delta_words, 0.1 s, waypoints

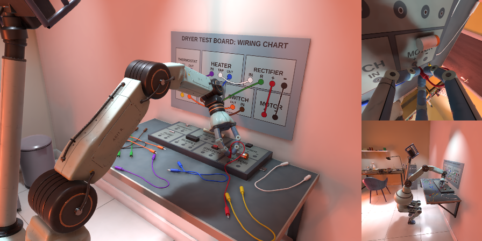R 178 440 828, 23 72 -66, 25 -70 -67, 9, tips 0 -13 145, 11 6 146, -11 6 146. Base. Camera 505, 0 36 93, 100 -1 0

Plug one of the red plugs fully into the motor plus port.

R left 1 down 6 near 4 tipaway 1 close 9t500504498i489496494m511497494 B500500500
